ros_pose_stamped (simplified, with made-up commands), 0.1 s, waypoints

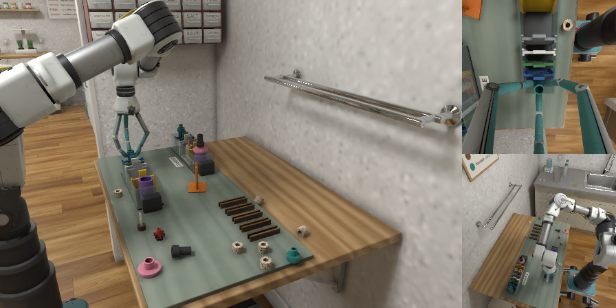R 372 199 878, -3 -1 -100, -86 50 2, 28, tips 0 -21 199, 18 10 199, -17 10 199. Base. Camera 186 -972 1332, 41 83 -38, 90 -44 0
pose: {position: {x: 0.3718, y: 0.1992, z: 0.8776}, orientation: {x: 0.499, y: -0.866, z: -0.005, w: 0.014}}
gripper: {position: 0.0277}
thumb: {thumb_x: 0.0000, thumb_y: -0.0210, thumb_z: 0.1988}
index: {index_x: 0.0180, index_y: 0.0100, index_z: 0.1991}
middle: {middle_x: -0.0167, middle_y: 0.0096, middle_z: 0.1989}
base: {forward: 0.0000, left: 0.0000, turn_left: 0.000}

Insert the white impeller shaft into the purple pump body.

pose: {position: {x: 0.3723, y: 0.1993, z: 0.8777}, orientation: {x: 0.499, y: -0.866, z: -0.005, w: 0.014}}
gripper: {position: 0.0314}
thumb: {thumb_x: 0.0000, thumb_y: -0.0221, thumb_z: 0.1988}
index: {index_x: 0.0194, index_y: 0.0111, index_z: 0.1988}
middle: {middle_x: -0.0197, middle_y: 0.0110, middle_z: 0.1988}
base: {forward: 0.0000, left: 0.0001, turn_left: 0.000}
